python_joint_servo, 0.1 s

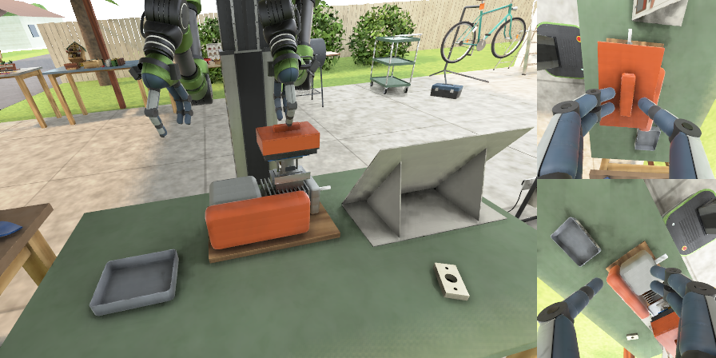R joints 3 21 115 -17 -99 -161, 578 -280 330, 0 0 -100, -86 50 0, 65, tips 0 -41 145, 12 40 146, -12 40 146. L joints -27 26 104 -17 -93 -159, 584 -3 316, 0 0 -100, 100 0 0, 31, tips 0 25 146, 12 -24 147, -12 -24 147. Torso joints 672. Base. Camera 1222 -173 532, -84 15 -52, 21 98 -6
right.servo_j([0.054, 0.363, 2.007, -0.301, -1.721, -2.814])
right.gripper.move(0.065)
right.move_thumb(0.000, -0.041, 0.145)
right.move_index(0.012, 0.040, 0.146)
right.move_middle(-0.012, 0.040, 0.146)
left.servo_j([-0.478, 0.448, 1.814, -0.299, -1.618, -2.780])
left.gripper.move(0.031)
left.move_thumb(0.000, 0.025, 0.146)
left.move_index(0.012, -0.024, 0.147)
left.move_middle(-0.012, -0.024, 0.147)
torso.move(0.672)
base.move(0.000, 0.000, 0.000)

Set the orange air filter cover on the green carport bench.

right.move_thumb(0.000, -0.042, 0.145)
right.move_index(0.012, 0.041, 0.146)
right.move_middle(-0.012, 0.041, 0.146)
left.servo_j([-0.478, 0.424, 1.795, -0.299, -1.577, -2.766])
left.gripper.move(0.032)
